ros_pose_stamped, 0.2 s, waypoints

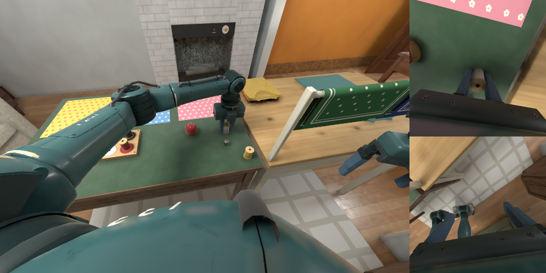R 369 -326 917, 0 0 -100, 0 -100 0, 110. L 558 48 799, 0 1 -100, 42 -91 0, 28. Base. Head 15 48. Camera 105 20 1241, 65 17 -74, 26 -97 0
right_pose: {position: {x: 0.3690, y: -0.3264, z: 0.9167}, orientation: {x: -1.000, y: 0.000, z: 0.000, w: 0.000}}
right_gripper: {position: 0.1100}
left_pose: {position: {x: 0.5578, y: 0.0478, z: 0.7986}, orientation: {x: -0.977, y: -0.213, z: -0.002, w: 0.003}}
left_gripper: {position: 0.0280}
base: {forward: 0.0000, left: 0.0000, turn_left: 0.000}
head: {pan: 0.261, tilt: 0.839}

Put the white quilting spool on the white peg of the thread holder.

left_pose: {position: {x: 0.5578, y: 0.0478, z: 0.8016}, orientation: {x: -0.977, y: -0.213, z: -0.002, w: 0.002}}
left_gripper: {position: 0.0223}
